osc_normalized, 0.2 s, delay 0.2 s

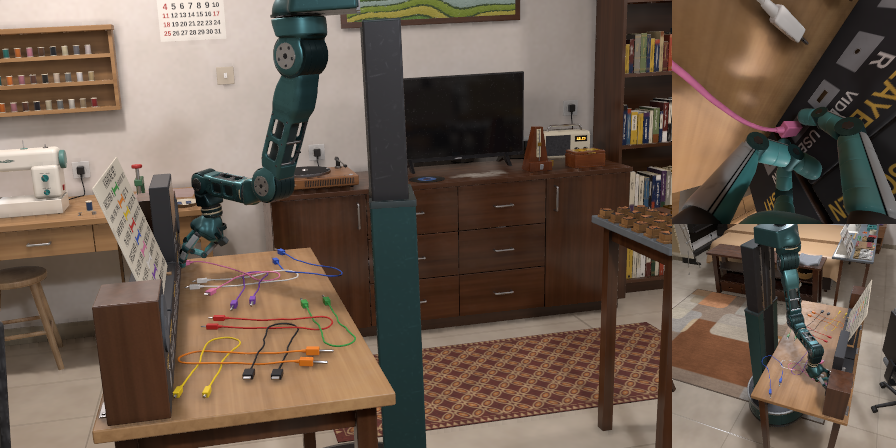R 478 -252 38, 55 10 -83, 81 17 56, 40, tips 0 30 107, 24 14 153, -24 14 152. Base. Camera -52 1838 628, 5 -97 -23, -100 -4 -5

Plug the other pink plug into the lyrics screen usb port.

[-0.103, 0.143, 0.071, 0.014, -0.054, 0.222, 0.46, 0.000, 0.000, 0.000, 0.000, 0.000, 0.000, 0.000, 0.000, 0.000, 0.000, 0.000, 0.000]
